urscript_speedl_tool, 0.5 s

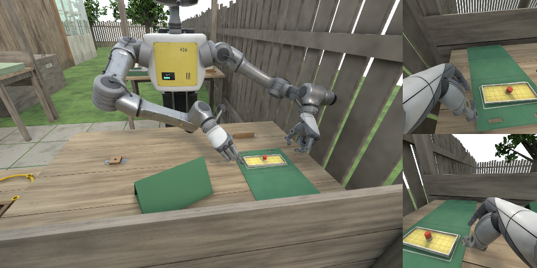R 143 423 551, 63 77 -12, 6 -20 -98, 17, tips 15 27 134, 16 74 135, 7 47 80, -11 44 71. L 369 422 617, -48 87 -4, -35 -16 92, 14, tips 16 -28 121, 18 -70 121, 7 -47 79, -11 -44 70. Base. Camera 471, 0 50 86, 100 -1 0

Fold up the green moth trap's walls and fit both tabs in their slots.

speedl(in_tool([-0.016, 0.001, -0.002, -0.03, 0.00, -0.02]), a=5) # right
rq_move(214) # right
set_thumb([0.000, 0.000, 0.000]) # right
set_index([0.000, 0.000, 0.000]) # right
set_middle([0.000, 0.000, 0.000]) # right
set_ring([0.000, 0.000, 0.000]) # right
speedl(in_tool([0.002, -0.012, 0.019, -0.05, -0.03, 0.02]), a=5) # left
rq_move(194) # left
set_thumb([0.000, 0.014, 0.002]) # left
set_index([-0.002, -0.017, 0.005]) # left
set_middle([0.000, -0.001, 0.004]) # left
set_ring([-0.001, 0.000, 0.004]) # left
set_base([0.000, 0.000, 0.000])
